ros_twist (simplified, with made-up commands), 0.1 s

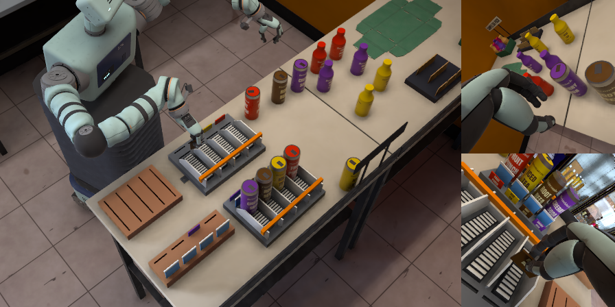R 527 -112 131, 1 0 -100, 95 -30 1, 0, tips 13 34 104, 19 46 105, 3 45 104. L 551 342 213, 0 0 -100, -83 -56 0, 23, tips 13 -22 104, 20 -57 105, 5 -57 105. Base. Camera 1129 -915 1511, -29 49 -82, 86 51 0

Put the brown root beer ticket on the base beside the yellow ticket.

right_twist: {linear: {x: -0.139, y: 0.150, z: -0.092}, angular: {x: 0.00, y: 0.00, z: 0.00}}
right_gripper: {position: 0.000}
right_thumb: {thumb_x: 0.000, thumb_y: 0.000, thumb_z: 0.000}
right_index: {index_x: 0.000, index_y: 0.000, index_z: 0.000}
right_middle: {middle_x: 0.000, middle_y: 0.000, middle_z: 0.000}
left_twist: {linear: {x: 0.000, y: 0.000, z: 0.000}, angular: {x: 0.00, y: 0.00, z: 0.00}}
left_gripper: {position: 0.023}
left_thumb: {thumb_x: 0.000, thumb_y: 0.000, thumb_z: 0.000}
left_index: {index_x: 0.000, index_y: 0.000, index_z: 0.000}
left_middle: {middle_x: 0.000, middle_y: 0.000, middle_z: 0.000}
cmd_vel: {linear: {x: 0.000, y: 0.000}, angular: {z: 0.00}}
